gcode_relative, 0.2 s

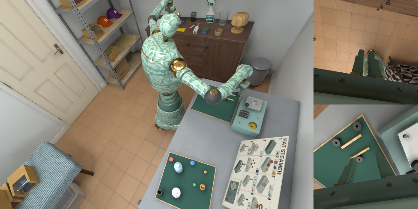R 413 -459 114, 0 -1 -100, 36 -93 1, 45. L 364 659 233, -1 0 -100, 62 -78 -1, 11. Base. Camera -218 -971 1072, 4 58 -81, 92 -33 -19

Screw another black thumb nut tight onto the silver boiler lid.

T1 G91 G1 X1.3 Y40.9 Z-11.3 A-0.1 B0.0 C7.3 S44.6
